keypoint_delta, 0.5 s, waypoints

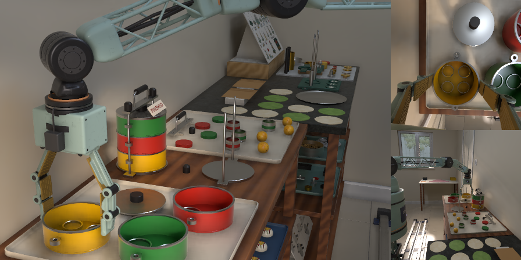R -237 526 994, 0 100 0, 91 0 -41, 136. Camera 573, 0 31 95, 100 -2 0

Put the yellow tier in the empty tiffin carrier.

R584378589505501491492501507
